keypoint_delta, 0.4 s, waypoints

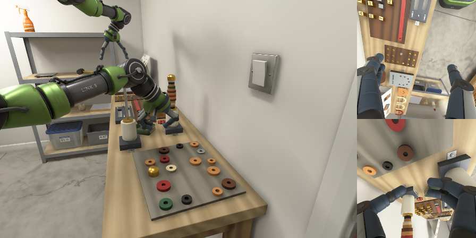R -75 293 669, -3 92 39, -100 -2 -3, 38, tips 0 -28 129, 12 28 131, -12 27 131. L -387 87 1259, 0 100 0, -92 0 -40, 126, tips 0 75 145, 12 -74 147, -12 -74 147. Base. Camera 383, 0 36 93, 100 0 0

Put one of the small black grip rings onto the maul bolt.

R563535510526501484518503508t500500500i500500500m500500500 L500499499499501501499500501 B500500500
